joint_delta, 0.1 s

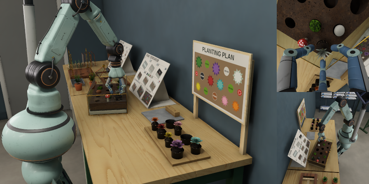R joints -29 25 116 -4 36 38, 381 217 126, 0 0 -100, 99 -10 0, 51, tips 0 -34 146, 29 17 146, -29 17 146. Torso joints 317. Base. Camera 60 -1293 626, 27 91 -32, 95 -30 -4

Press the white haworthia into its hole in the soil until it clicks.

R501516505498478501485t500514496i482490493m518490493 B500500500
